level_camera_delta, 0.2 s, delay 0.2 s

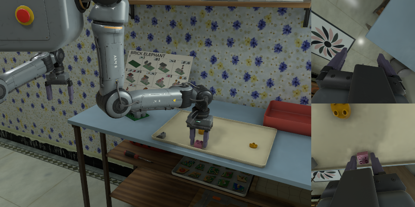R 172 603 1033, -1 100 0, 91 1 -40, 44. L -467 496 1295, 0 100 0, 100 0 -8, 94. Base. Camera 626, 0 38 92, 100 1 0

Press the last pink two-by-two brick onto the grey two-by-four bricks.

R501500501500500500460 L500500500 B500500500
